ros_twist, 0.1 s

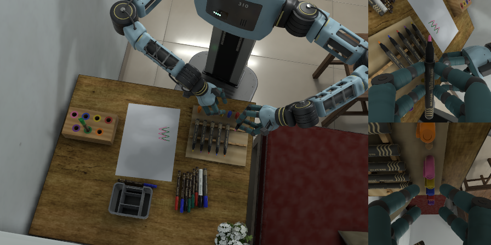R 396 102 85, -15 57 -81, -97 -26 0, 26, tips 18 -21 131, 19 21 131, -19 21 131, -19 -21 131. L 449 202 167, 17 -72 -67, -37 -68 64, 6, tips 18 11 130, 19 -12 130, -19 -12 130, -19 11 130. Base. Camera 957 171 1235, -36 -13 -93, -44 90 4

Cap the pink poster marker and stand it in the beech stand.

right_twist: {linear: {x: -0.001, y: 0.004, z: -0.047}, angular: {x: 0.00, y: 0.00, z: 0.00}}
right_gripper: {position: 0.025}
right_thumb: {thumb_x: 0.000, thumb_y: 0.000, thumb_z: 0.000}
right_index: {index_x: 0.000, index_y: 0.000, index_z: 0.000}
right_middle: {middle_x: 0.000, middle_y: 0.000, middle_z: 0.000}
right_ring: {ring_x: 0.000, ring_y: 0.000, ring_z: 0.000}
left_twist: {linear: {x: 0.000, y: 0.000, z: 0.000}, angular: {x: 0.00, y: 0.00, z: 0.00}}
left_gripper: {position: 0.000}
left_thumb: {thumb_x: 0.000, thumb_y: 0.000, thumb_z: 0.000}
left_index: {index_x: 0.000, index_y: 0.000, index_z: 0.000}
left_middle: {middle_x: 0.000, middle_y: 0.000, middle_z: 0.000}
left_ring: {ring_x: 0.000, ring_y: 0.000, ring_z: 0.000}
cmd_vel: {linear: {x: 0.000, y: 0.000}, angular: {z: 0.00}}
